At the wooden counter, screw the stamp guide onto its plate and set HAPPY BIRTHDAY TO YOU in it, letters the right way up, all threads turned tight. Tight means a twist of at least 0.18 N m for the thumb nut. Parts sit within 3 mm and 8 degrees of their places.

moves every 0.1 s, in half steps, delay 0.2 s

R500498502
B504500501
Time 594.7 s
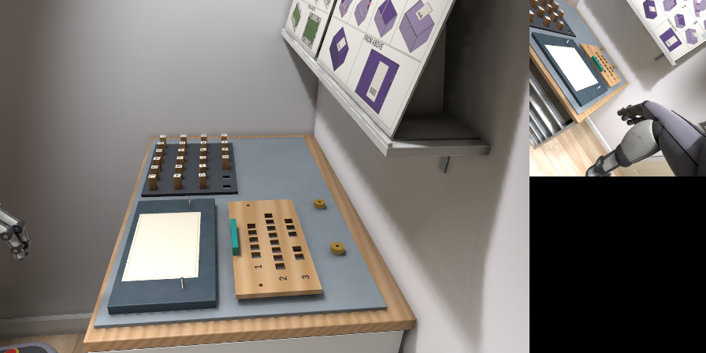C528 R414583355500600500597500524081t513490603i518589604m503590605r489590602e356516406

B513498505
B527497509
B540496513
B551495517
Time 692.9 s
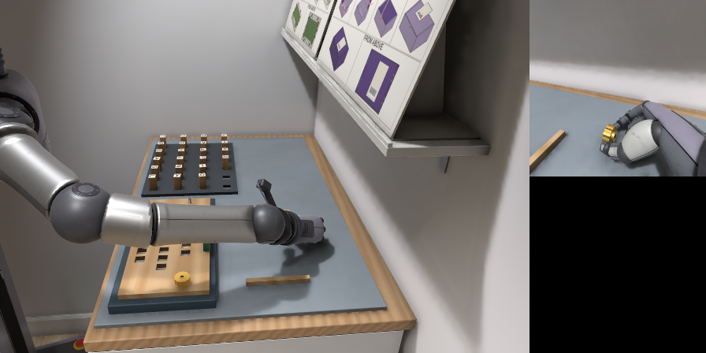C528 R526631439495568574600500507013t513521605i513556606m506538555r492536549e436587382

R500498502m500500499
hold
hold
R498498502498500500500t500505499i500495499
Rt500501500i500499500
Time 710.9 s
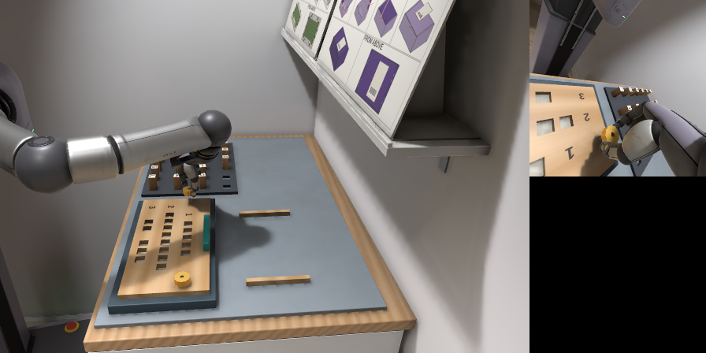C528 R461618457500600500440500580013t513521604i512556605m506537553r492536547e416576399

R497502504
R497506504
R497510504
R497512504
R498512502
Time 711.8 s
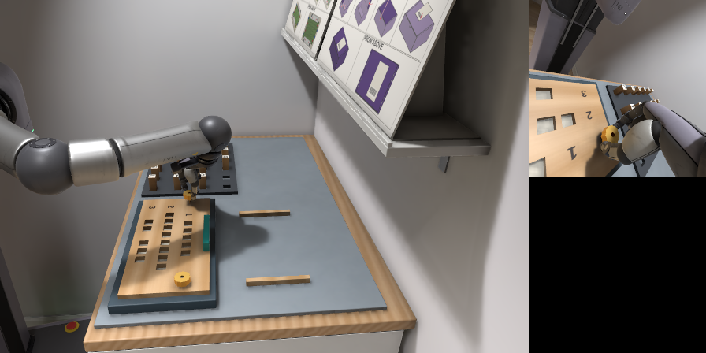C528 R461622457500600500440500580013t513521604i512556605m506537553r492536547e416577400

hold
hold
R498500500
hold
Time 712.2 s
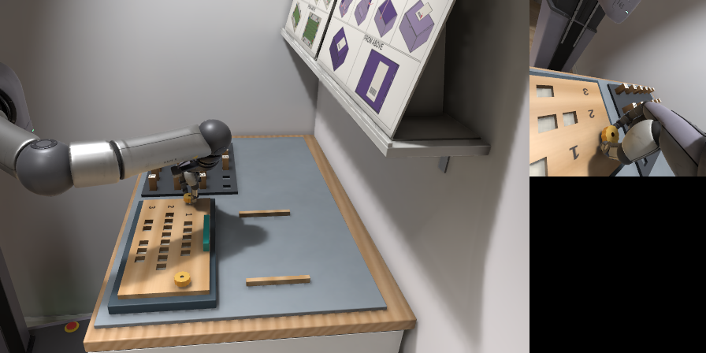C528 R461623457500600500440500580013t513521604i512556605m506537553r492536547e416577400

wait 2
Rt500507499i502491498
Rt500502499i501497499
Rt500499500i500501500
Rt500498500i499502500
R500498502t500497500i499503500
Rt500495500i500504500
Rt500492500i500509500m500499504r500499503
Ri500507500m500500505r500498505
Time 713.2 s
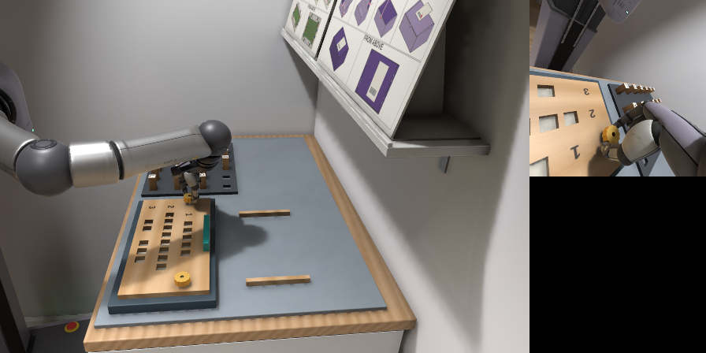C528 R461623457500600500440500580017t512519604i512560606m506537553r492536547e416577400

Rm499500505r500498505
Rm499500505r500500505
Ri501500500
R495498495m500500503r500500502
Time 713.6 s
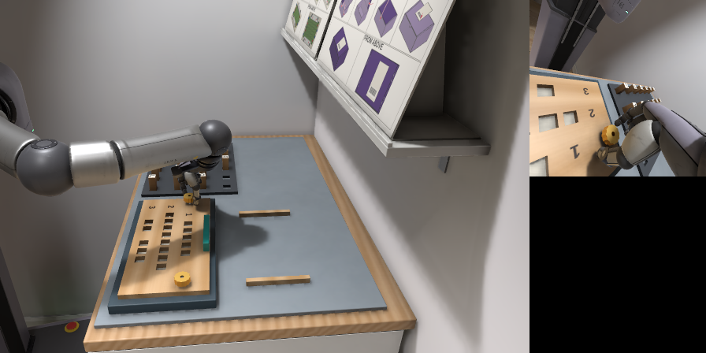C528 R461623457500600500440500580028t512512604i512567606m505537559r492533553e416577400

R494498489
R496498481
R500498480
R508498489
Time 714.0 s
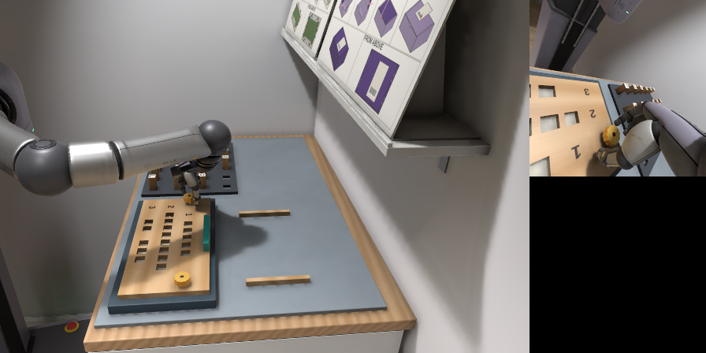C528 R461623455500600500440500580028t512511604i513567606m505537562r492534555e416577398

R516498499
R521498506
R527500505
R528500501i499496499
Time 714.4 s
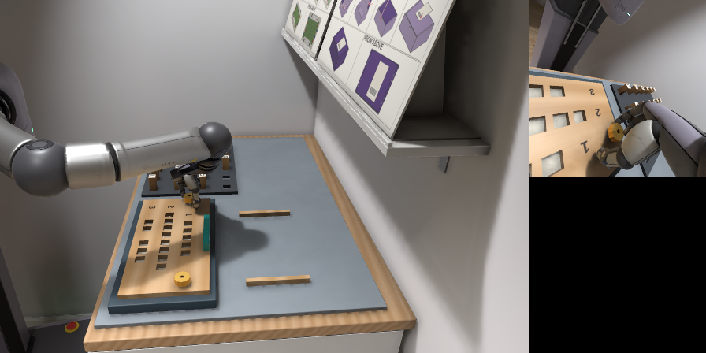C528 R462623454500600500440500580030t512511604i513570606m505537562r492534555e416577400

R530500494i499494499
R523500484i499491499
R519500477i500490500
R508500471i501489500
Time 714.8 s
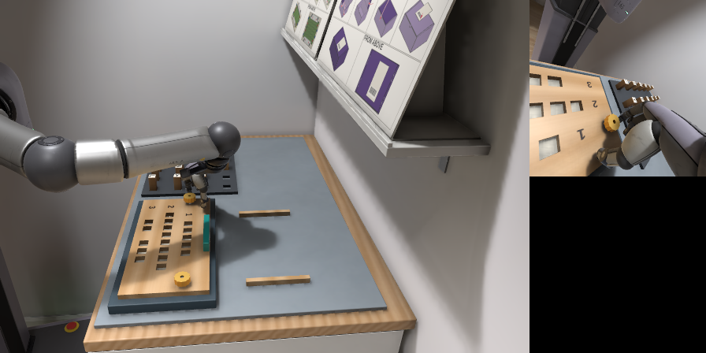C528 R467623454500600500440500580031t512511604i511573605m505537562r492534555e419577403

R498498469i502488500
R485498471i502493500e485508481
R474498475i502495500
R470498486i501500500
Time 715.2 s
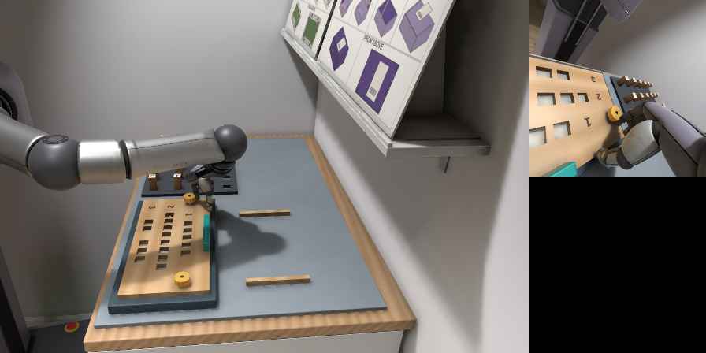C528 R469623450500600500440500580027t512511604i511564605m505537562r492534555e418577402

R470500498
R472500509i500505500
R475500515i500506501
R483498523i499508501
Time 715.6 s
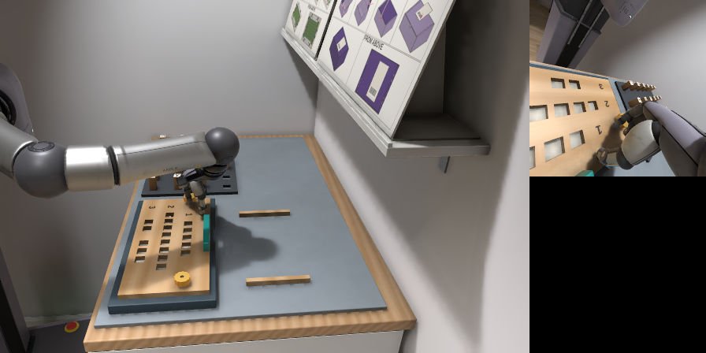C528 R464623447500600500440500580025t512511604i513561605m505537562r492534555e415578397

R490498531i499509501
R499498535i499508500
R510498532i498509500
R521498529i498508500
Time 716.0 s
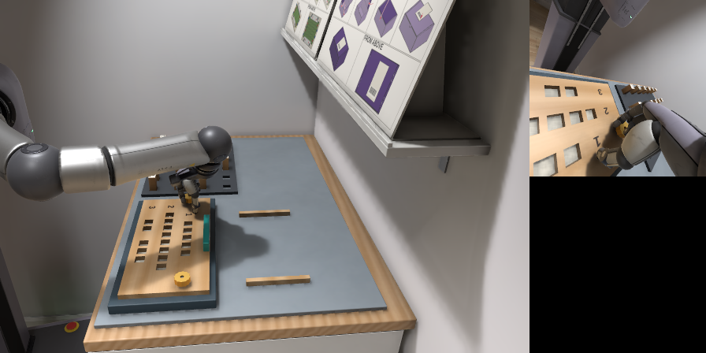C528 R461623451500600500440500580027t512511604i515565606m505537562r492534555e415577398

R529500518i497503500
R529500506i498499500
R525498495i498496500
R521498486i499494500
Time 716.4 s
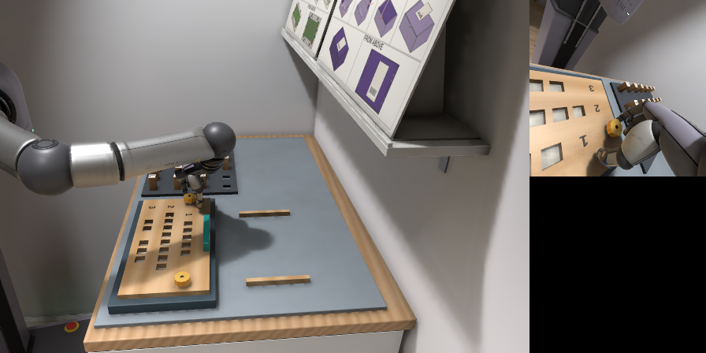C528 R465623454500600500440500580032t512511604i512574605m505537562r492534555e418577402

R516498479i500492500
R507500475i502491500
R497500471i502489500
R485500471i503489500
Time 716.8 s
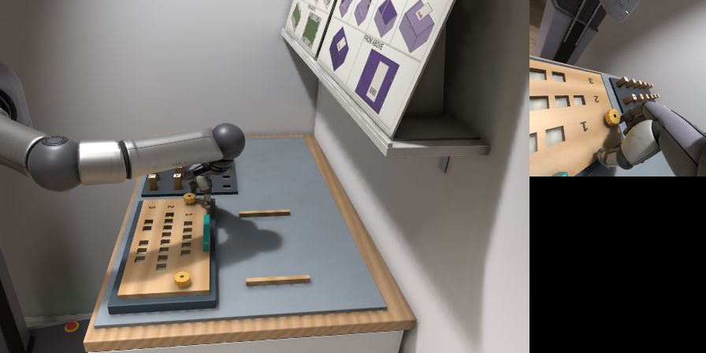C528 R469623452500600500440500580032t512511604i510574605m505537562r492534555e419577403

R473500472i503491500
R467500483
R466500496
R472500509i500503500
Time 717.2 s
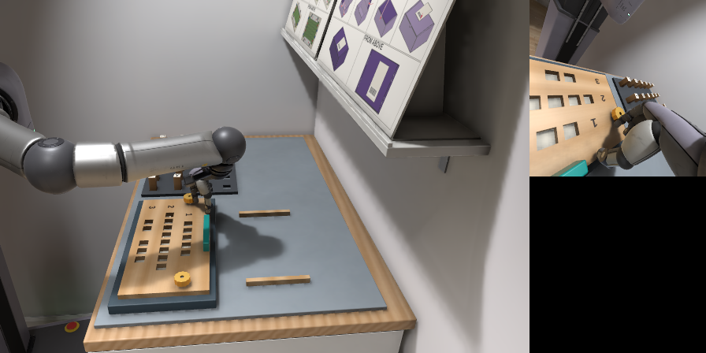C528 R467623447500600500441500580025t512511604i513561605m505537562r492534555e416577399

R477500516i499505500
R483498523i499507500
R488498530i499509501
R499498535i499510501
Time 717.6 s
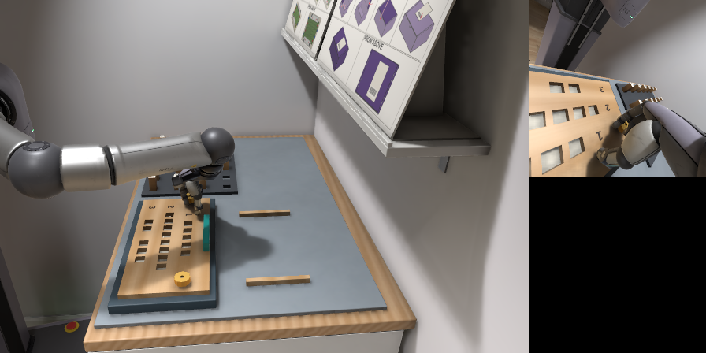C528 R462623448500600500440500580025t512511604i514560605m505537562r492534555e414577397

R510498532i498510500
R523498529
R529500520i497503500
R529500506i497499500e516506523
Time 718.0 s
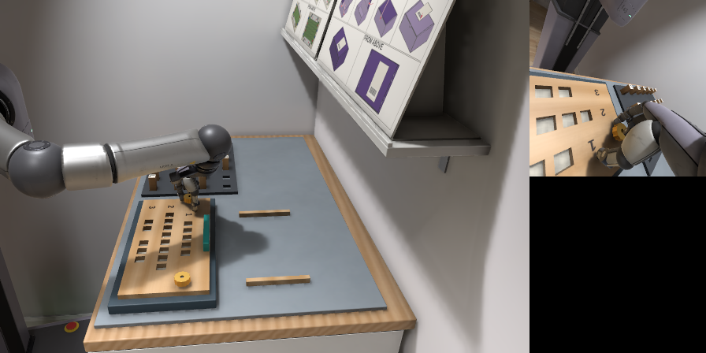C528 R462623453500600500440500580030t512511604i514571605m505537562r492534555e416577400

R525498495i498496500e513508519
R521498486i500495500
R514498478i501493500
R507500475i502492500
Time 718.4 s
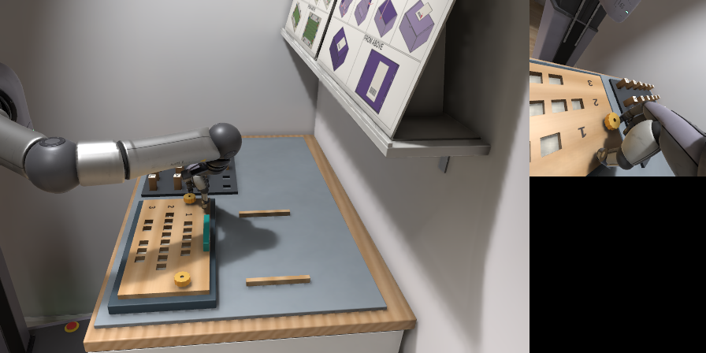C528 R467623454500600500440500580032t512511604i510574605m505537562r492534555e419578403

R497500471i502490500
R485498471i502492500
R475498473i503491500
R463498481
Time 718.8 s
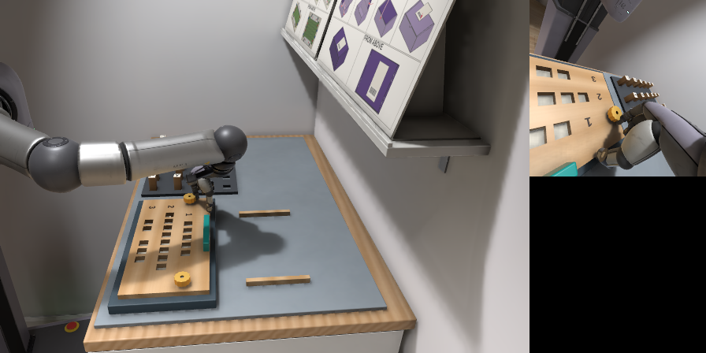C528 R469623450500600500441500581029t512511604i511568605m505537562r492534555e418578402

R464498495i502500501
R471500511
R478500518i500503501
R483500523i499505500
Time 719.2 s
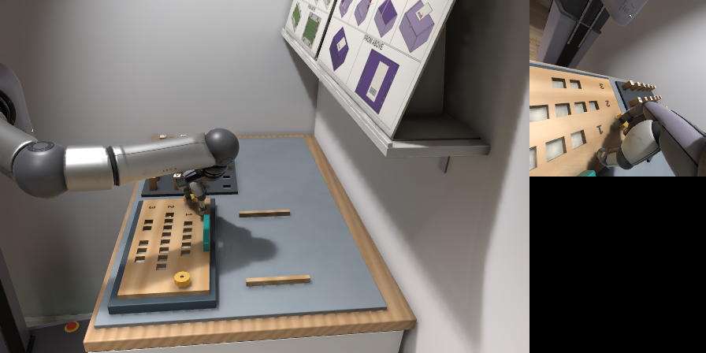C528 R464623447500600500440500580025t512511604i514561605m505537562r492534555e415577398

R488500528i499508500
R500498533i498509500
R510498534i498510500
R521498529i498510500
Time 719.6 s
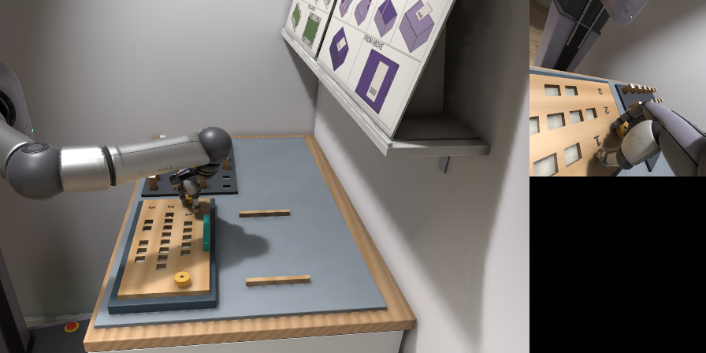C528 R461624450500600500440500580025t512511604i515561605m505537562r492534555e415577398

R530500522i497506500
R531500506i497500500
R527500495i497497500
R521498486i498495500
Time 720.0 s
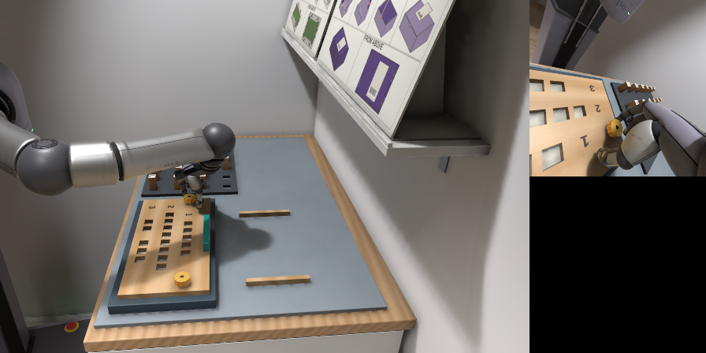C528 R465624454500600500440500580032t512511604i513574605m505537562r492534555e418577402

R514498480i500493500
R507500475i501492500
R497500471i502490500
R486500469i502490500
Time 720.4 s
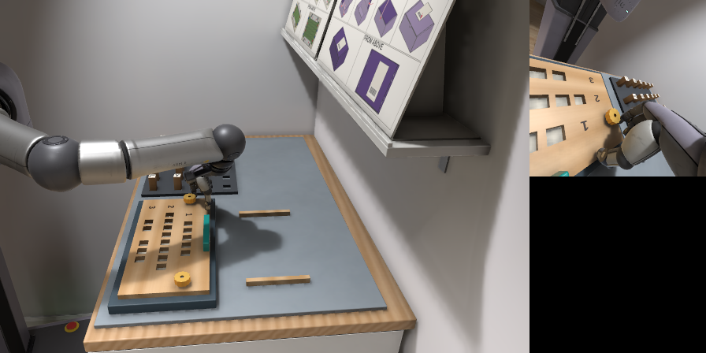C528 R469623452500600500440500580032t512511604i510574605m505537562r492534555e419577403

R475498473
R463500481i502494500
R464498495
R471500511i501502501
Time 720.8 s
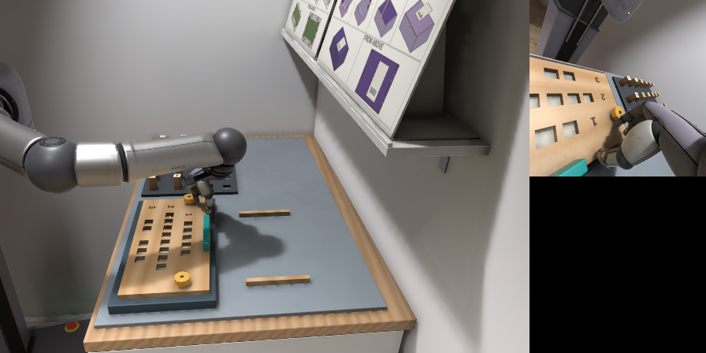C528 R467624448500600500441500581026t512511604i512562605m505537562r492534555e416577399

R476500518i501504501e492506490
R483498525i500506501e498508498
R488498528i500508500
R500498533i499509500
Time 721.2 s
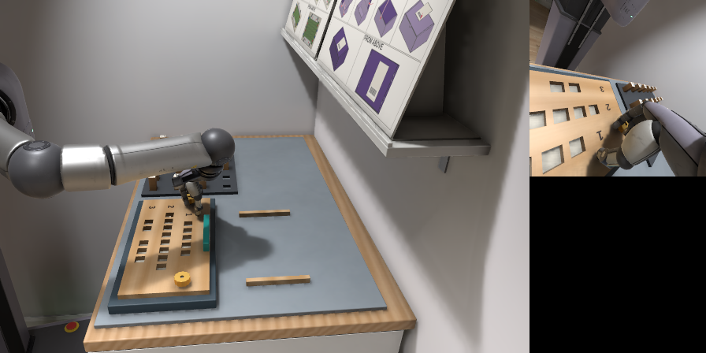C528 R462624449500600500440500580024t512511604i514560605m505537562r492534555e414577397

R508498532i498510500
R511498527i497510500
hold
hold
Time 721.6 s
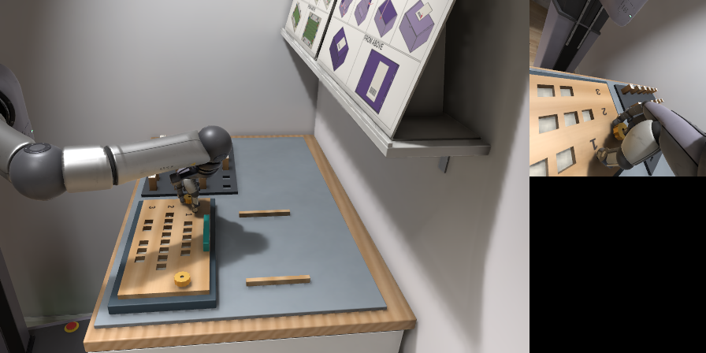C528 R462624453500600500440500580030t512511604i514571605m505537562r492534555e416578399

Ri498498500
Ri498497500
Ri499495500
Ri500494500
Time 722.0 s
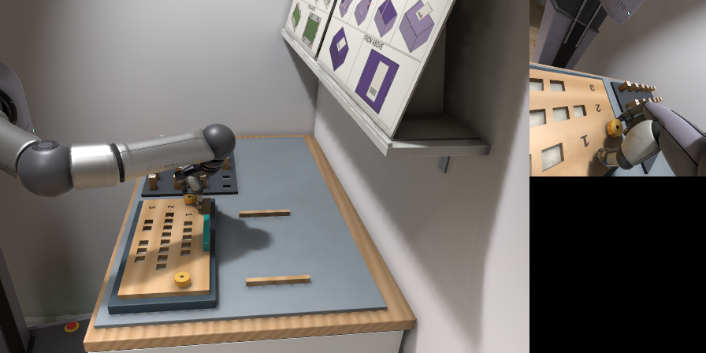C528 R463624454500600500440500580031t512511604i512573605m505537562r492534555e416578400

R502498502i500494500
R509498504i501493500
R517498505i501492500
R524498501i501491500
R528498493i501490500
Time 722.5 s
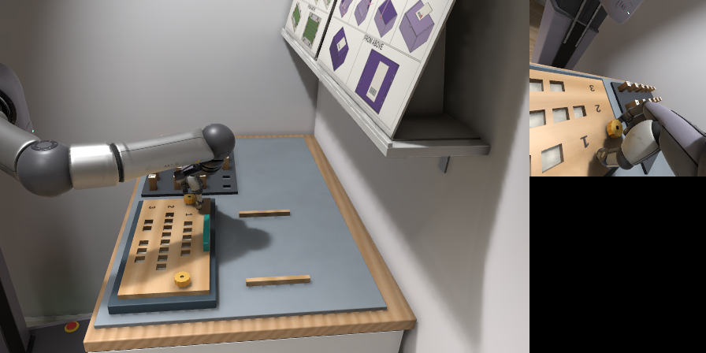C528 R463624454500600500440500580031t512511604i512572605m505537562r492534555e417578401

R523500484i501489500
R517500477i501488499
R506500471i502488499
R496498467i503489499
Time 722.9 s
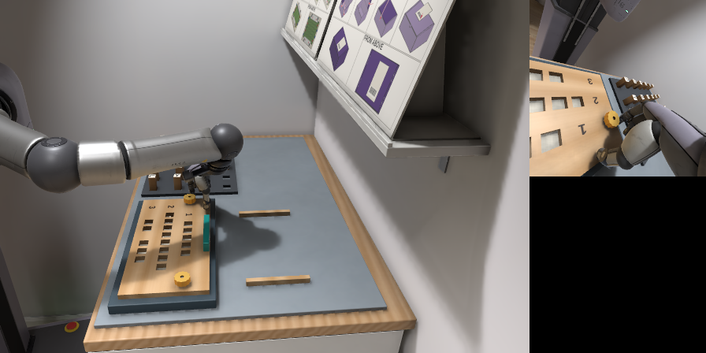C528 R468624453500600500440500580030t512511604i511570605m505537562r492534555e419578403

R485498471i502495500
R478498479i501500501
R473500491i500505501
R472500499i500506500
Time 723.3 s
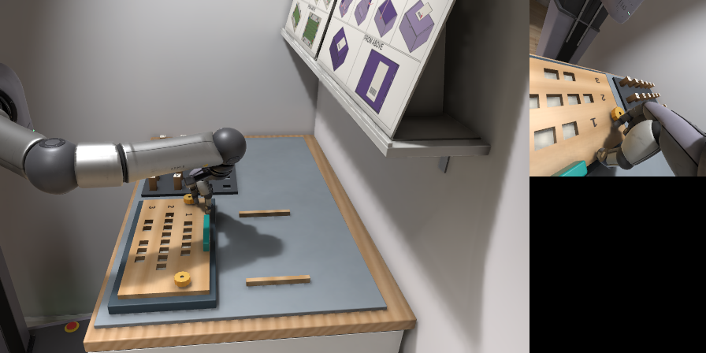C528 R467624448500600500440500580025t512511604i513560605m505537562r492534555e417577400

R472500509i500507500
R474498517i499508500
R481498525i499509501
R490498531i498510501
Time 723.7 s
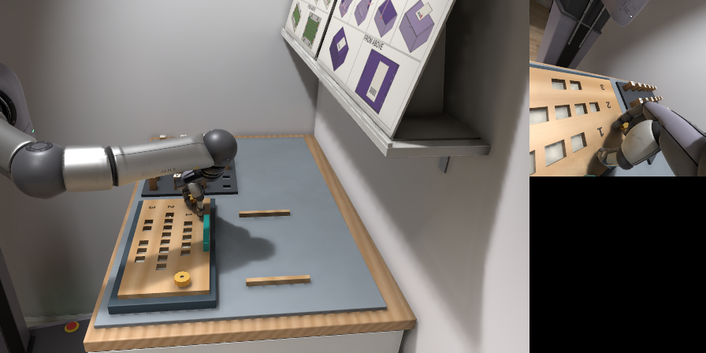C528 R463624448500600500440500580025t512511604i514561605m505537562r492534555e415577397

R500498533i498509500
R510498532i498508500
R521500527i497506499
R527500517i498501499
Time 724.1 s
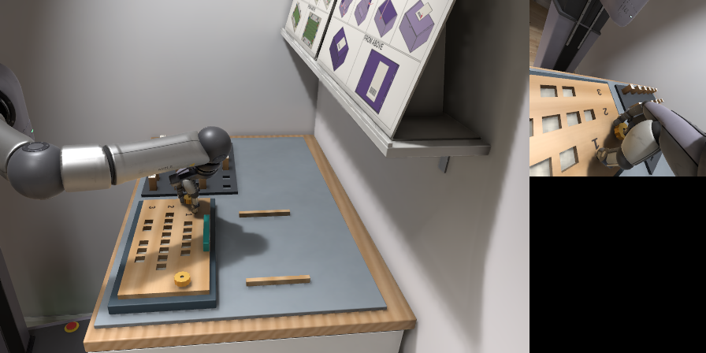C528 R461624451500600500440500580029t512511604i514570606m505537562r492534555e416577398

R527500505i499498500
R525498497i500496500
R521498488i500494500
R516498479i501493500
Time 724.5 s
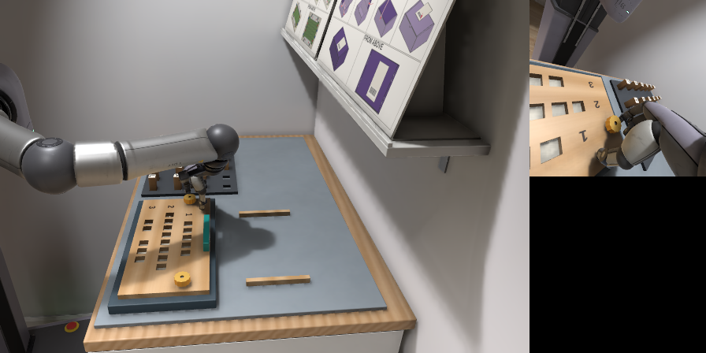C528 R466624454500600500440500580032t512511604i511575605m505537562r492534555e418577402

R507498473i501491500
R498498469i502490501e490506488
R485498471i502491501
R475498473i503490500
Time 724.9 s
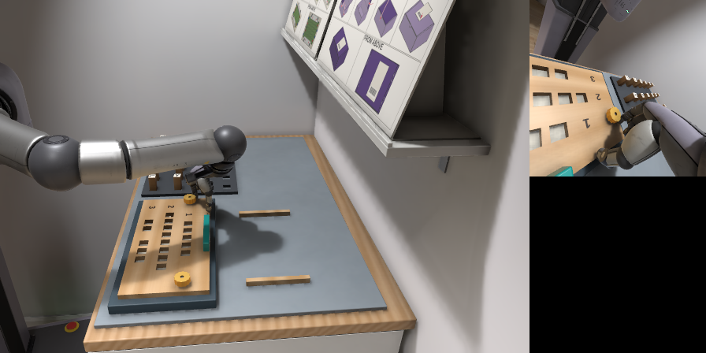C528 R469624452500600500440500580031t512511604i510572605m505537562r492534555e419577403

R463500481i503493500
R464500495i502499500
R471500511i501501500
R476500518i500504500
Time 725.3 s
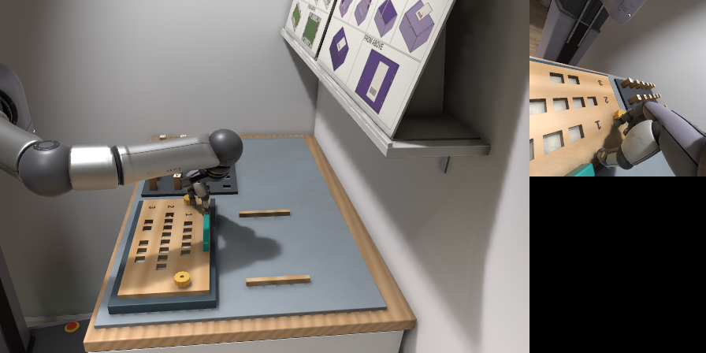C528 R465624447500600500440500580025t512511604i513561605m505537562r492534555e415578398

R483500523i499506500
R488500528i498509501
R500498533i498510501
R510498532i497510500
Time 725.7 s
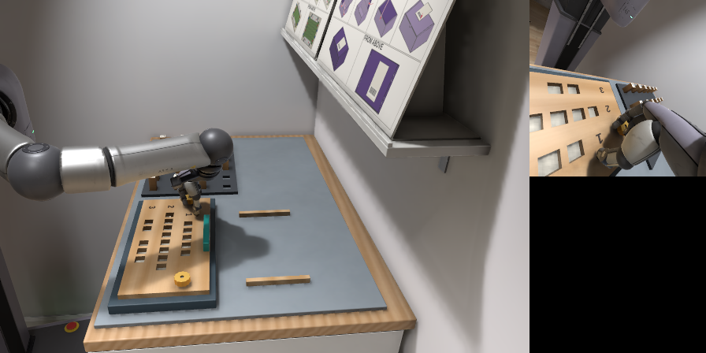C528 R461624449500600500440500580025t512511604i514561605m505537562r492534555e415578397

R523498529i497510500
R530500522
R529500506i498499500
R525498495i499497500
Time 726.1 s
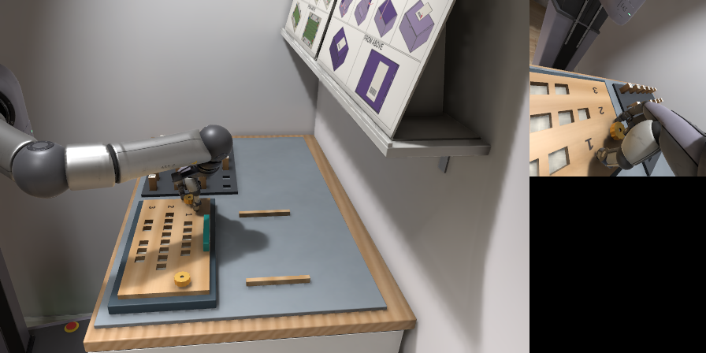C528 R464624454500600500440500580031t512511604i512574605m505537562r492534555e417577401

R519498485i499496500
R516498481i500493500
R507500475i501492500
R498498469i502490500
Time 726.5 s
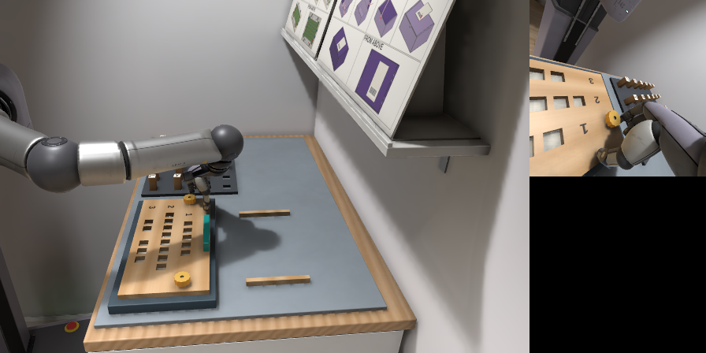C528 R468624453500600500440500580032t512511604i510575605m505537562r492534555e419577403

R486498469i503489500
R475498469i503488500
R469500472
R471500480
